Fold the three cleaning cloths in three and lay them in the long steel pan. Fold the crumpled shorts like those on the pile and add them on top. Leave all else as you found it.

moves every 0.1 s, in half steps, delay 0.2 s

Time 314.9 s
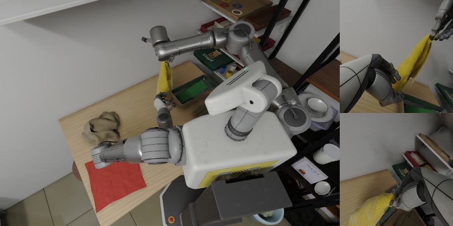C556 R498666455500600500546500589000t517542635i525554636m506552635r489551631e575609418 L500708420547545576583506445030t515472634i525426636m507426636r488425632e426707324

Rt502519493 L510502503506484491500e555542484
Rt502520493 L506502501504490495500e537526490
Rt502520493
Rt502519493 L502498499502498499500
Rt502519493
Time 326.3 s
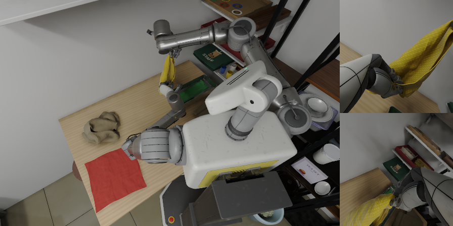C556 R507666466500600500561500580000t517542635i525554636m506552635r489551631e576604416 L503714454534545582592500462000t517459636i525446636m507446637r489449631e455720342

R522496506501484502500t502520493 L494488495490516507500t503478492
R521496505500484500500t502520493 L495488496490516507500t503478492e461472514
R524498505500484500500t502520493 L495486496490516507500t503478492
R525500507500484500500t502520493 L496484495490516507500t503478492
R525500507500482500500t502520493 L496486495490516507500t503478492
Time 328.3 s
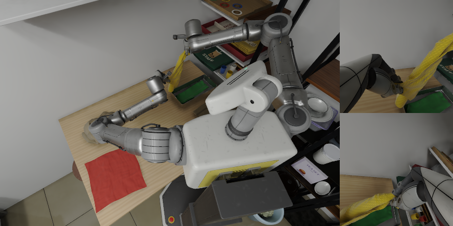C556 R528668474503600500505500600000t517542635i525554636m506552635r489551631e612602421 L499702450556574537556500417000t517459636i525446636m507446637r489449631e422689351

Rt502520493 Lt503479492
R503498498500498500500t502520493 Lt503479493
Rt502520493 L502498499t503478493
Rt502520493 Lt503478493
Rt502520493 Lt503479492
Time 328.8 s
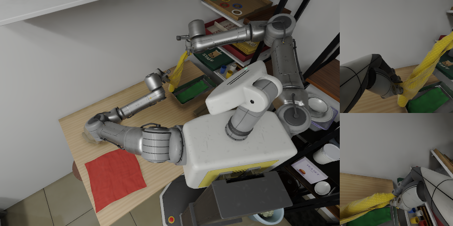C556 R531668474504600500498500600000t517542635i525554636m506552635r489551631e615603421 L499700449555577532550500413000t517459636i525446636m507446637r489449631e420685352

Rt502520493 Lt503479492
Rt502520493 L503498498t503479492e489476508
Rt502520493 Lt503479492e473438517
Rt502520493 Lt503479493e467414522
Rt502520493 Lt503478493e471406524
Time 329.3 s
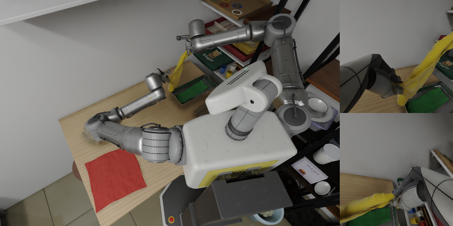C556 R531668474504600500498500600000t517542635i525554636m506552635r489551631e615603421 L499700449556577532550500413000t517459636i525446636m507446637r489449631e419683353

Rt502520493 Lt503478493e476408525
Rt502520493e494498499 Lt503479492e482410526
Rt502520493 Lt503479492e489412526
Rt502520493 Lt503479492e497416527
Rt502520493 Lt503479492e500438520
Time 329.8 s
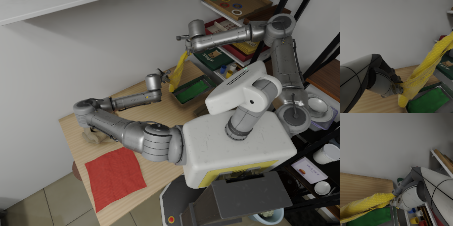C556 R531668475504600500498500600000t517542635i525554636m506552635r489551631e615602421 L499700449555577532550500413000t517459636i525446636m507446637r489449631e412661358

Rt502520493 Lt503479492
Rt502520493 Lt503479493
Rt502520493 Lt503478493
Rt502520493 Lt503478493
Rt502520493 Lt503479492
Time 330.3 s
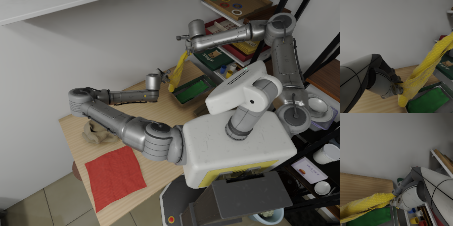C556 R531668475504600500498500600000t517542635i525554636m506552635r489551631e615602421 L498700449555577532550500413000t517459636i525446636m507446637r489449631e411648361

Rt502520493 Lt503479492
Rt502520493 Lt503479492
Rt502520493 Lt503479492
Rt502520493 Lt503479493
Rt502520493 Lt503478493
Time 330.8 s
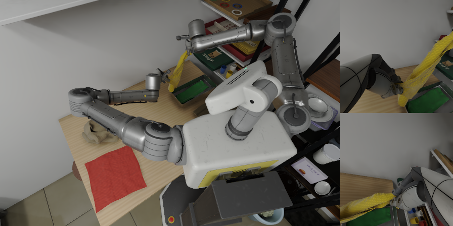C556 R531668474504600500498500600000t517542635i525554636m506552635r489551631e615601421 L499700449556577532550500413000t517459636i525446636m507446637r489449631e411648361

Rt502520493 Lt503478493
Rt502520493 Lt503479492
Rt502520493 Lt503479492
Rt502520493 Lt503479492
R506498498500498500500t502520493 L503496498t503479492
R510498500500494500500t502520493 L503492498498500504500t503479492
R515500504500490500500t502520493 L503486498496500508500t503479493
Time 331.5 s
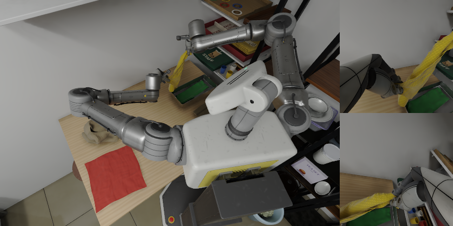C556 R531668474504600500498500600000t517542635i525554636m506552635r489551631e615602421 L499700449556577532550500413000t517459636i525446636m507446637r489449631e411648361

R521502505500488497500t502520493 L504482499494500512500t503478493
R525502507500486497500t502520493 L506478501494500512500t503478493e515464527
R525502507502482499500t502520493 L506476501492500513500t503479492e516458528
R526502505500482500500t502520493 L504476499491500514500t503479492
R526504505499482498500t502520493 L506476498491500514500t503479492
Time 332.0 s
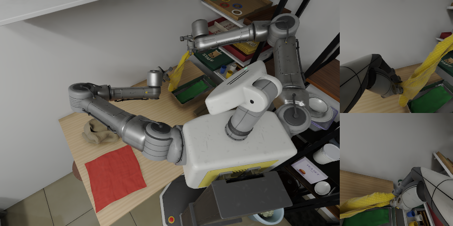C556 R534669476505600501489500599000t517542635i525554636m506552635r489551631e619602421 L499697449550581529550500413000t517459636i525446636m507446637r489449631e413643365

R525502507500484497500t502520493 L506476498492500516500t503479492
R522504506502484499500t502520493 L507476500492500516500t503479493
R522504506500484500500t502520493 L507476500492500516500t503478493
R522504506500486500500t502520493 L507476500491500514500t503478493
R521504505502486499500t502520493 L507476500491500514500t503479492
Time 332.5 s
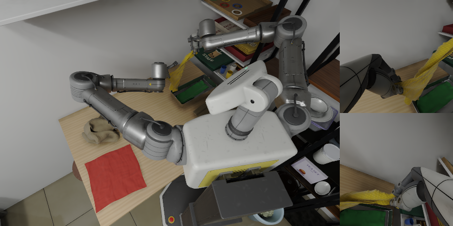C556 R540670478507600502474500597000t517542635i525554636m506552636r489551631e627604420 L499692449539589522550500413000t517459636i525446636m507446637r489449631e416633370

R521504505502486499500t502520493 L504478499493500515500t503479492
R520506503499488498500t502520493 L506478498493500515500t503479492e524464522
R520504503499488498500t502520493 L507478500491502514500t503479492e528464524
R518504504500488500500t502520493 L508476501491500514500t503479492
R518504504502488499500t502520493 L508478501492500516500t503479492
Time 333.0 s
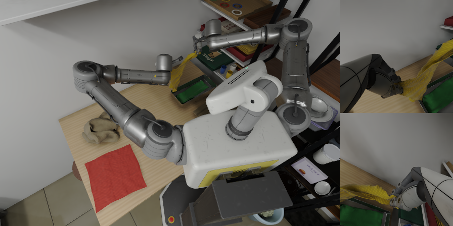C556 R545672480508600503462500592000t517542635i525554636m506552636r489551631e632605419 L500687449528595516550500413000t517459636i525446636m507446637r489449631e421625376

R517508503502490499500t502520493 L508478501492500516500t503478493
R517508503500490500500t502520493 L508478501492500516500t503478493
R517508503500490500500t502520493 L508478501492500516500t503478493
R515506504500490500500t502520493 L510480500492500516500t503479492
R514506502502492499500t502520493 L511480502492500513500t503479492
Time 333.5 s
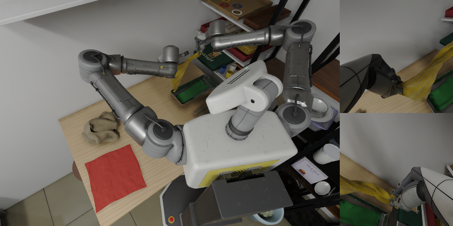C556 R549674482508600504454500589000t517542635i525554636m506552636r489551631e637607418 L501682450516598509550500413000t517459636i525446636m507446637r489449631e428617381

R514506502502492499500t502520493 L508480501492500513500t503479492
R510506500t502520493 L507484500494500512500t503479492
R507504500500496500500t502520493 L506488501494500509500t503479492
R504502499t502520493 L503492500498500507500t503479492
R502500499500498500500t502520493 L502494499t503478493
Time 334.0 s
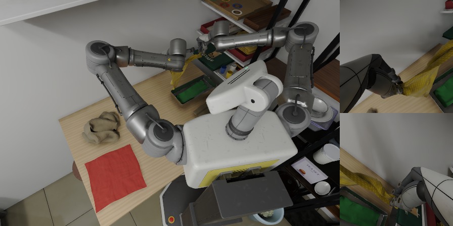C556 R552676483508600505446500584000t517542635i525554636m506552636r489551631e640608417 L503677451503600501550500413000t517459636i525446636m507446637r489449631e436611386

R500498497t502520493 Lt503478493
Rt502520493 Lt503478493
Rt502520493 Lt503479492
Rt502520493 Lt503479492
Rt502520493 Lt503479492
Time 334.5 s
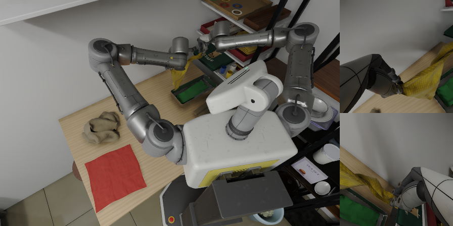C556 R553677483508600505445500584000t517542635i525554636m506552636r489551631e641609417 L504676451500600500550500413000t517459636i525446636m507446637r489449631e438610387

R498498497t502520493 L498500497t503479492
Rt502520493 L495500496t503479492
Rt502520493 Lt503479492
Rt502520493 Lt503478493
Rt502520493 Lt503478493
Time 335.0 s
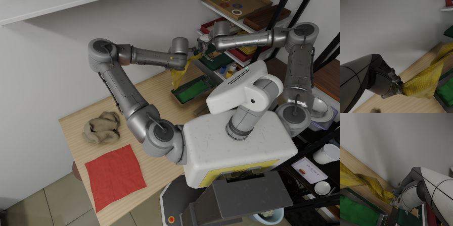C556 R553676483508600505445500584000t517542635i525554636m506552636r489551631e640609417 L503677451500600500550500413000t517459636i525446636m507446637r489449631e437610387

Rt502520493 Lt503478493
Rt502520493 Lt503479492
Rt502520493 Lt503479492
Rt502520493 Lt503479492
Rt502520493 Lt503479492
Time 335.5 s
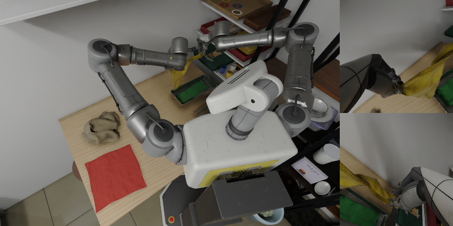C556 R553676483508600505445500584000t517542635i525554636m506552636r489551631e640609417 L503677451500600500550500413000t517459636i525446636m507446637r489449631e437610387

Rt502520493 Lt503479492
Rt502520493 Lt503479492
Rt502520493 Lt503478493
Rt502520493 Lt503478493
R495502494498500504500t502520493 L498494494498502501500t503478493
R489506488496498508500t502520493e492502503 L494492492498504501500t503479492
R483510483493498510500t502520493e495508504 L489488488498506504500t503479492e494488492
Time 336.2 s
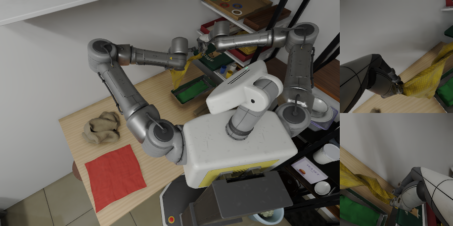C556 R553676483508600505445500584000t517542635i525554636m506552636r489551631e640609417 L503677451500600500550500413000t517459636i525446636m507446637r489449631e437610387

R477512479492498513500t502520493 L485488483496508505500t503479492e493488490
R475518476489498516500t502520493 L484484482498508507500t503479492e492486489
R472522476489498516500t502520493 L484484482498508507500t503479492
R472522476489498518500t502520493 L485484483498510507500t503479492
R471522474489498518500t502520493 L484486485496510505500t503478493
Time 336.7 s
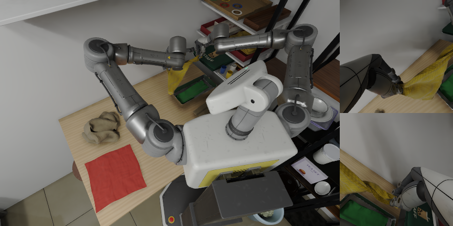C556 R547680479499600499444500583000t517542635i525554636m506552636r489551631e641611418 L500674448496600498545500411000t517459636i525446636m507446637r489449631e435607384

R472524476489498518500t502520493 L484486485496508505500t503478493
R471524477489498518500t502520493 L485488483498508507500t503478493
R472524476489498518500t502520493 L485488483498510507500t503479492
R474524475487498517500t502520493 L485490483498510507500t503479492
R472524476487498517500t502520493 L485490483498510507500t503479492
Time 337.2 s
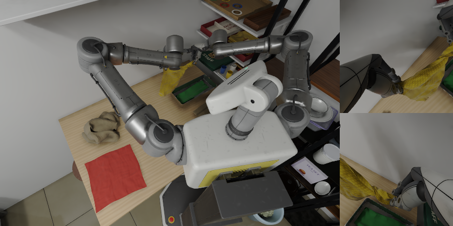C556 R539686473483598488442500582000t517542635i525554636m506552636r489551631e641619419 L495671445491599496538500407000t517459636i525446636m507446637r489449631e432605380

R472526476489498518500t502520493 L487490485498508507500t503479492
R472528476489500518500t502520493e492534506 L487490485496508505500t503479492
R473528477489500518500t502520493 L487490485496508505500t503479492
R473526477489500518500t502520493 L488490487499510506500t503479493
R472528476487500517500t502520493 L489492486499510506500t503479493
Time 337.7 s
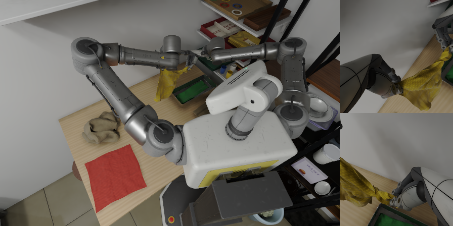C556 R531693467469592477441500581000t517542635i525554636m506552636r489551631e641627420 L491669441484599495530499405000t517459636i525446636m507446637r489449631e429603377

R472528476487500517500t502520493 L489492486499510506500t503479493
R473528477489500516500t502520493 L488492487499508506500t503479492
R476528478489502516500t502520493 L491494487499508506500t503479492
R477526479489502516500t502520493 L492494489499508506500t503479492
R483522483492502513500t502520493 L493494490498506504500t503479493
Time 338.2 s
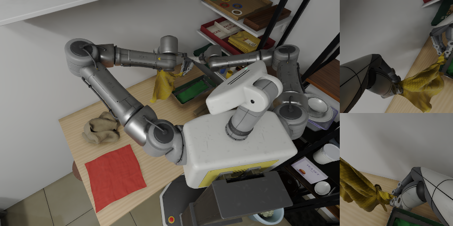C556 R523700461456584468441500581000t517542635i525554636m506552636r489551631e640637421 L488667438479598495522500402000t517459636i525446636m507446637r489449631e425601373

R488516487494500509500t502520493 L494496492500504503500t503479493
R493508490496500505500t502520493 Lt503479493
Rt502520493 Lt503479492
Rt502520493 Lt503479492
R502498496t502520493 Lt503479492
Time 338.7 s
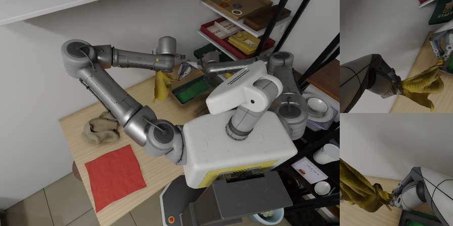C556 R519705458448577463442500581000t517542635i525554636m506552636r489551631e639646420 L486666436476597496517500401000t517459636i525446636m507446637r489449631e424601371

Rt502520493 Lt503479493
Rt502520493 Lt503479493
Rt502520493 L503496498t503479493
Rt502520493 Lt503479492
Rt502520493 Lt503479492
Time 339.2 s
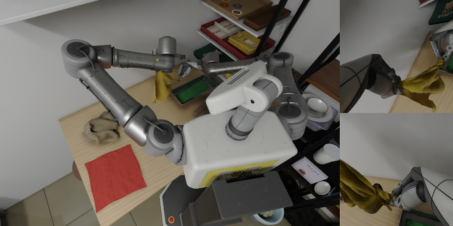C556 R519705458448577463442500581000t517542635i525554636m506552636r489551631e639646420 L486666436476597496517500401000t517459636i525446636m507446637r489449631e424601371

Rt502520493 Lt503479492
Rt502520493 Lt503479493
Rt502520493 Lt503479493
Rt502519493 Lt503479493
Rt501511496i499497499m501501499r500506501 Lt503479492
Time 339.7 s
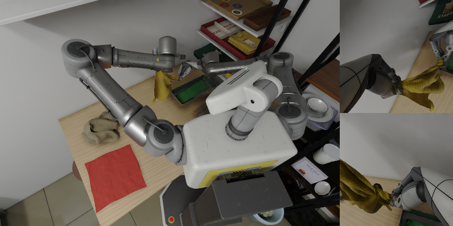C556 R519705458448577463442500581000t517542635i525554636m506552636r489551631e639646420 L486666436476597496517500401000t517459636i525446636m507446637r489449631e424601371

Rt499496498i500512501m501512500r500515501 Lt503479492
Rt498485499i501519500m501518500r500519500 Lt503479492
Rt497481500i500519500m500522501r500518499 Lt503479493
Rt498486500i499513499m500514500 Lt503479493
Rt499495500m500506500r500506500 Lt503479493
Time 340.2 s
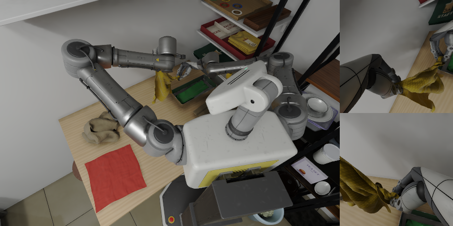C556 R519705458448577463442500581001t517542634i525559636m507559635r489561632e639646420 L486666436476597496517500401000t517459636i525446636m507446637r489449631e424601371

Lt503479492
Lt503479492
Lt503479492
Lt503479493
Lt503479493
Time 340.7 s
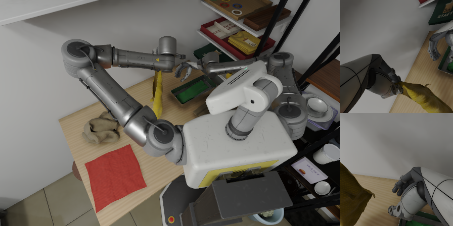C556 R519705458448577463442500581034t514525634i525576635m507576636r489576632e639646420 L486666436476597496517500401000t517459636i525446636m507446637r489449631e424601371

Lt503479493
Lt503479492
Lt503479492
Lt503479492
Lt503479493
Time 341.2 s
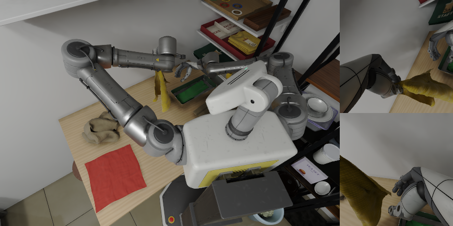C556 R519705458448577463442500581034t514525634i525576635m507576636r489576632e639646420 L486666436476597496517500401000t517459636i525446636m507446637r489449631e424601371

Lt503479493
Lt503479493
Lt503479492
R503502498500500503500 Lt503479492
R510508500496500505500 Lt503479492
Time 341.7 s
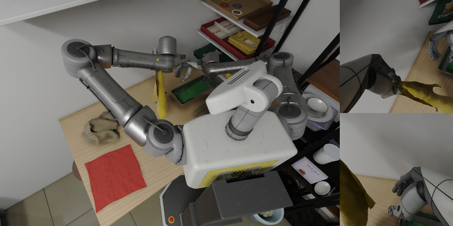C556 R519705458448577463442500581034t514525634i525576635m507576636r489576632e639646420 L486666436476597496517500401000t517459636i525446636m507446637r489449631e424601371

R517516503493500510500 Lt503479493
R524520505489500516500 Lt503479493
R529528509486500518500 Lt503479493
R530530510485502521500 Lt503479492
R530532507485500521500 Lt503479492
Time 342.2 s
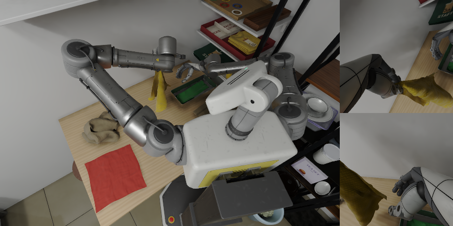C556 R521708459443571459442500581034t514526634i525576635m507576636r489576632e640646420 L486666436476597496517500401000t517459636i525446636m507446637r489449631e424601371

R534534505484500522500 Lt503479492
R535532507484500522500 Lt503479493
R532532506485500521500 Lt503479493
R526526505489500518500 Lt503479493
R521520505491500514500 Lt503479492
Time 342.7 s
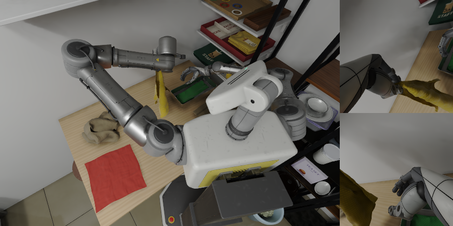C556 R529716462431552451442500582034t514526634i525576635m507576636r489576632e645667413 L486666437476597496517500401000t517459636i525446636m507446637r489449631e424601371

R512512503494500509500 Lt503479492
R506506501 Lt503479492
Lt503479493
R500498497500500500500 Lt503479493
Lt503479493
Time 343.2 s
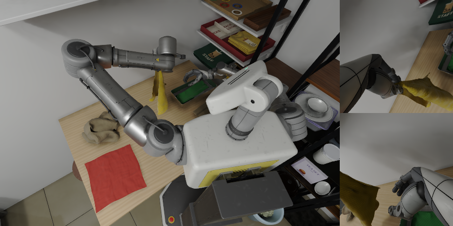C556 R533721463425541447442500582034t514526634i525576635m507576636r489576632e644680407 L486666437476597496517500401000t517459636i525446636m507446637r489449631e424601371

Lt503479492
Lt503479492
Lt503479492
Lt503479493
Lt503479493
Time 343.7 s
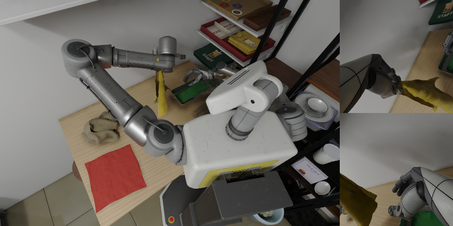C556 R533721463425541447442500582034t514526634i525576635m507576636r489576632e644680407 L486666436476597496517500401000t517459636i525446636m507446637r489449631e424601371

Lt503479493
Lt503479492
Lt503479492
Lt503479492
Lt503479493
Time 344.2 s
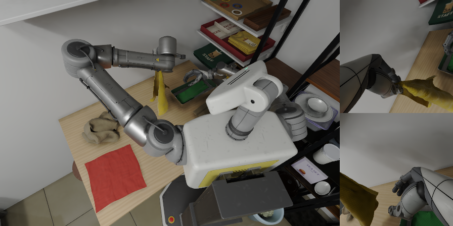C556 R533721463425541447442500582034t514526634i525576635m507576636r489576632e644680407 L486666436476597496517500401000t517459636i525446636m507446637r489449631e424601371

Lt503479493
Lt503479493
Lt503479492
Lt503479492
Lt503479492
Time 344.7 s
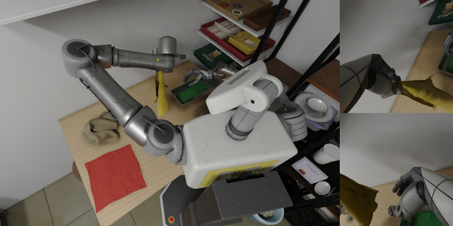C556 R533721463425541447442500582034t514526634i525576635m507576636r489576632e644680407 L486666436476597496517500401000t517459636i525446636m507446637r489449631e424601371

Lt503479493
Lt503479493
Lt503479493
Lt503479492
Lt503479492
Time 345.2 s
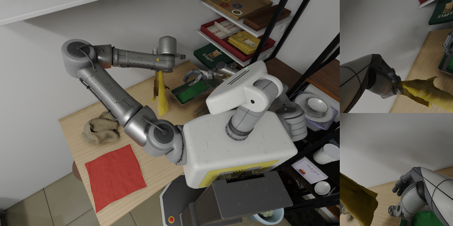C556 R533721463425541447442500582034t514526634i525576635m507576636r489576632e644680407 L486666436476597496517500401000t517459636i525446636m507446637r489449631e424601371

Lt503479492
Lt503479493
Lt503479493
Lt503479493
Lt503479492
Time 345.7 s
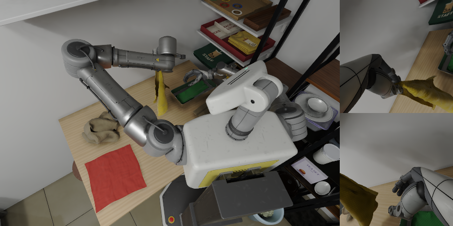C556 R533721463425541447442500582034t514526634i525576635m507576636r489576632e644680407 L486666436476597496517500401000t517459636i525446636m507446637r489449631e424601371

Lt503479492
Lt503479492
Lt503479493
Lt503479493
Lt503479493
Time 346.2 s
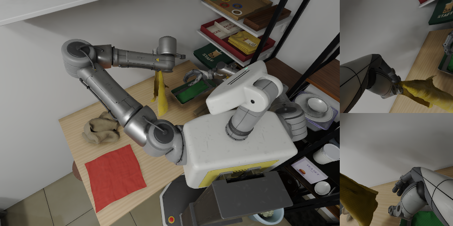C556 R533721463425541447442500582034t514526634i525576635m507576636r489576632e644680407 L486666436476597496517500401000t517459636i525446636m507446637r489449631e424601371

Lt503479492
Lt503479492
Lt503479492
Lt503479493
Rt500502500i500499500m500498500r500498500 Lt503479493
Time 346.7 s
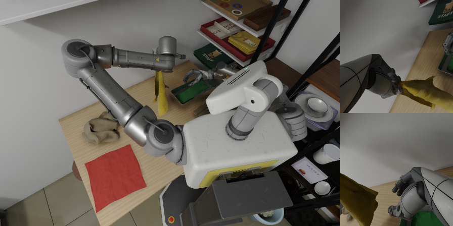C556 R533721463425541447442500582034t514526634i525576635m507576636r489576632e644680407 L486666436476597496517500401000t517459636i525446636m507446637r489449631e424601371

R499498498t501505500i500495500m500495500r500495500 L502498499500498500500t503479493
R494496499500502500500 L503498498500496500500t503479492
R492494499500504503500t500502500i500499500m500499500 L504498499500492500500t503479492
R490494500500506503500t500506499i500498499m500498499 L503498500500488500500t503479492
R486494501500506503500t500500499i500499500 L504498502500486500500t503479493e516494515
R484494502500506503500t500504499i500497500m500497499 L506498501500486500500t503479493
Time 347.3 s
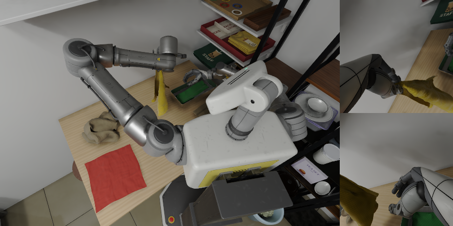C556 R532720463424540448444500583026t515530634i525572635m507572636r489571632e644680407 L487666437476597495521500402000t517459636i525446636m507446637r489449631e425601372

R484494502498508504500t500507498i500495499m500497499 L506498501501486502500t503479493
R486494501497508502500t500509498e490494507 L507498502501486502500t503479492
R486492501498506501500t499496501i500502500m500502500e489492508 L505498504500484500500t503479492
R484492502500506503500i500504501m500503501e488496507 L504498502500484500500t503479492
R484494502500508503500e489500506 L504498502500484500500t503479493
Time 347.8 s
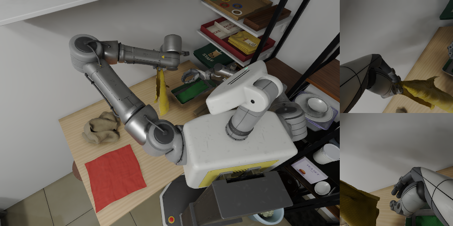C556 R528719465420537452449500586012t517539632i525567634m507568634r489571632e643680408 L488666438477597492533500406000t517459636i525446636m507446637r489449631e429599376

R486494501500508503500 L506498501500486500500t503479493
R486494501500506503500 L506498501500486500500t503479493
R483494500500506503500 L506498501500486500500t503479492
R483494500500506503500 L506500501500484500500t503479492
R486494501500508503500 L504498502500484500500t503479492
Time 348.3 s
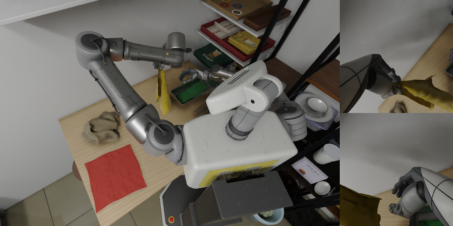C556 R524718466417535457453499588024t515531634i525571635m507571635r489571632e642679409 L489666439478597489545500411000t517459636i525446636m507446637r489449631e433599379

R486492501497508502500 L504498502501484502500t503479493
R484492502497506502500 L506498501501484502500t503479493
R484494502500506503500 L506498501500484500500t503479493
R484494502500508503500 L504498502500486500500t503479492
R486494501500508503500 L504498502500486500500t502479492
